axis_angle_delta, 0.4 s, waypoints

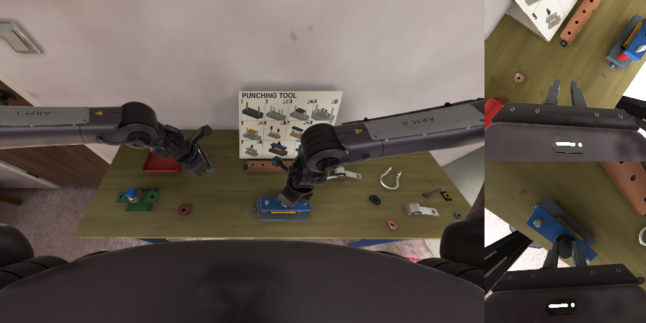R 312 -155 118, 0 0 -100, 72 -70 0, 25. L 427 110 153, 21 -37 -90, -87 -49 0, 22. Base. Head 0 57. Camera 124 0 652, 54 0 -84, 0 -100 0

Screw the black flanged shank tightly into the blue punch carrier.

right position: 0.1 0.0 -0.1; rotation: -0.01 0.00 -1.00 50.9; gripper: 0.0
left position: 0.0 0.0 0.0
base: 0.0 0.0 0.0
head: 0.1 -0.1
